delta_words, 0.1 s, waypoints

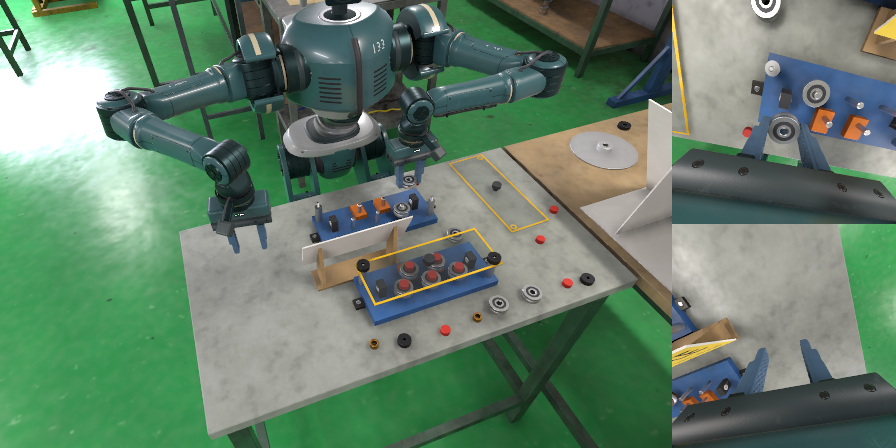R -198 663 589, 1 100 -1, -99 1 -17, 45. L 155 710 831, 1 100 0, -94 1 -33, 39. Base. Camera 1656, -2 72 69, 100 3 0

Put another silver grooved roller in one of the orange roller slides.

R up 1 L left 54 up 5 near 27 tipaway 0 close 10 B499500500
